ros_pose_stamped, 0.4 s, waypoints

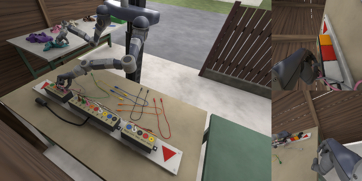R 400 -430 921, 7 82 -57, 100 -9 0, 11, tips 18 28 107, 18 66 108, 6 44 74, -9 40 66, -21 39 59. L 700 47 862, 72 30 -62, -51 84 -18, 0, tips 13 -37 106, 18 -58 109, 6 -45 62, -10 -43 56, -22 -42 51. Base. Camera 861 804 1482, -57 -43 -70, -65 76 6
right_pose: {position: {x: 0.4000, y: -0.4297, z: 0.9208}, orientation: {x: -0.654, y: -0.598, z: -0.342, w: 0.313}}
right_gripper: {position: 0.0112}
right_thumb: {thumb_x: 0.0178, thumb_y: 0.0283, thumb_z: 0.1067}
right_index: {index_x: 0.0177, index_y: 0.0655, index_z: 0.1075}
right_middle: {middle_x: 0.0064, middle_y: 0.0436, middle_z: 0.0744}
right_ring: {ring_x: -0.0095, ring_y: 0.0399, ring_z: 0.0658}
right_little: {little_x: -0.0215, little_y: 0.0395, little_z: 0.0594}
left_pose: {position: {x: 0.6999, y: 0.0471, z: 0.8621}, orientation: {x: -0.278, y: 0.857, z: 0.035, w: 0.433}}
left_gripper: {position: 0.0000}
left_thumb: {thumb_x: 0.0125, thumb_y: -0.0368, thumb_z: 0.1058}
left_index: {index_x: 0.0182, index_y: -0.0577, index_z: 0.1092}
left_middle: {middle_x: 0.0060, middle_y: -0.0450, middle_z: 0.0625}
left_ring: {ring_x: -0.0102, ring_y: -0.0428, ring_z: 0.0556}
left_little: {little_x: -0.0224, little_y: -0.0419, little_z: 0.0507}
base: {forward: 0.0000, left: 0.0000, turn_left: 0.000}

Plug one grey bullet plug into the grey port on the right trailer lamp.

right_pose: {position: {x: 0.3993, y: -0.4303, z: 0.9213}, orientation: {x: -0.654, y: -0.598, z: -0.342, w: 0.313}}
right_gripper: {position: 0.0117}
right_thumb: {thumb_x: 0.0177, thumb_y: 0.0278, thumb_z: 0.1066}
right_index: {index_x: 0.0177, index_y: 0.0657, index_z: 0.1076}
right_middle: {middle_x: 0.0057, middle_y: 0.0434, middle_z: 0.0741}
right_little: {little_x: -0.0212, little_y: 0.0394, little_z: 0.0591}
left_pose: {position: {x: 0.6996, y: 0.0442, z: 0.8621}, orientation: {x: -0.278, y: 0.856, z: 0.037, w: 0.434}}
left_gripper: {position: 0.0006}
left_thumb: {thumb_x: 0.0212, thumb_y: -0.0625, thumb_z: 0.0862}
left_index: {index_x: 0.0253, index_y: -0.0295, index_z: 0.0858}
left_middle: {middle_x: 0.0060, middle_y: -0.0442, middle_z: 0.0632}
left_ring: {ring_x: -0.0099, ring_y: -0.0425, ring_z: 0.0557}
left_little: {little_x: -0.0214, little_y: -0.0419, little_z: 0.0508}
base: {forward: 0.0001, left: -0.0002, turn_left: 0.000}
